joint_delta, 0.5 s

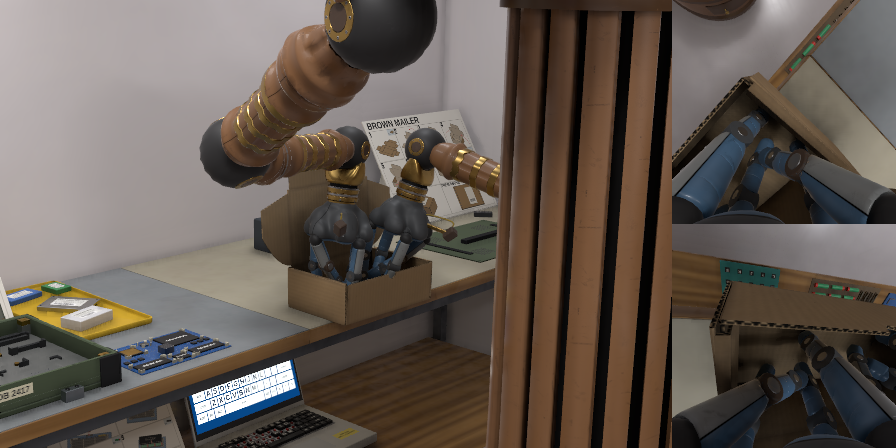R joints 46 37 -62 88 46 -93 -47, 725 -228 830, 11 27 -96, 35 89 29, 0, tips 0 26 162, 33 5 190, -1 34 190, -35 4 189. L joints 3 61 -82 67 58 -94 -15, 689 -84 836, -3 15 -99, -21 97 15, 0, tips 0 -28 160, 32 -7 190, -1 -34 189, -32 -7 189. Torso joints 400. Base. Camera -886 923 1412, 82 -53 -23, -54 -84 1

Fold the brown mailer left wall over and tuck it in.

R503492495492490513496500t500501499i511489502m500498500r498495501 L508504488508495462505500t500499499i500503500m500502500r501505501 T499
